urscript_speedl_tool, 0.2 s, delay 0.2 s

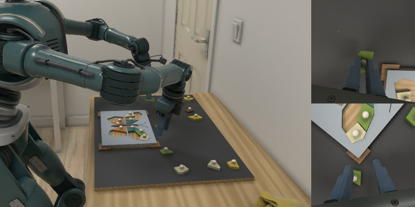R 41 492 1005, -19 98 11, 47 -1 88, 36. L -10 500 1337, 20 98 0, -1 1 -100, 11. Base. Camera 571, 1 37 93, 100 -4 0

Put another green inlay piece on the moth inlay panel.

speedl(in_tool([-0.275, 0.030, -0.056, -0.27, 0.04, 1.20]), a=5) # right
rq_move(172) # right
speedl(in_tool([0.022, 0.152, 0.006, -0.35, 0.00, 1.74]), a=5) # left
rq_move(255) # left
set_base([0.000, 0.000, 0.00])
